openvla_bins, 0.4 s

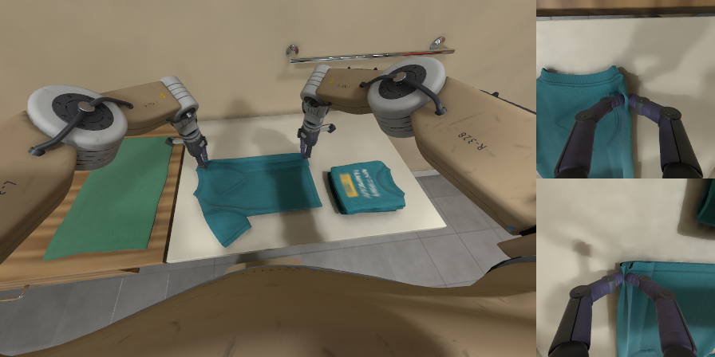R 139 -100 708, -1 48 88, 12 87 -47, 0, tips 0 -10 144, 0 7 144. L -238 -63 683, -1 48 88, -12 -87 47, 0, tips 0 10 144, 0 -7 144. Base. Head -7 57. Camera 1380, 0 -53 -85

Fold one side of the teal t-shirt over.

127 125 133 130 128 128 0 128 128 128 128 128 128 128 125 133 130 128 129 0 128 128 128 128 128 128 128 128 128 128 128
